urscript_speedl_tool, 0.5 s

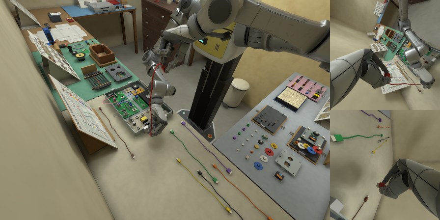R -20 650 424, -49 70 -52, 72 -1 -69, 2, tips 16 36 134, 17 61 135, 7 47 78, -11 44 69. L 23 284 460, -35 91 -24, 57 0 -82, 3, tips 16 -36 134, 20 -62 136, 7 -49 67, -11 -47 60. Base. Camera 760, 5 74 67, 100 -7 0

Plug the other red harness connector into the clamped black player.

speedl(in_tool([0.000, 0.000, 0.000, 0.00, 0.00, 0.00]), a=5) # right
rq_move(255) # right
set_thumb([0.001, 0.005, -0.004]) # right
set_index([0.001, -0.004, -0.005]) # right
set_middle([0.000, 0.001, -0.009]) # right
set_ring([0.000, 0.001, -0.011]) # right
speedl(in_tool([0.000, 0.000, 0.000, 0.00, 0.00, 0.00]), a=5) # left
rq_move(255) # left
set_thumb([0.000, 0.000, 0.000]) # left
set_index([0.001, 0.006, -0.002]) # left
set_middle([0.000, 0.000, 0.000]) # left
set_ring([0.000, 0.000, 0.000]) # left
set_base([0.000, 0.000, 0.000])
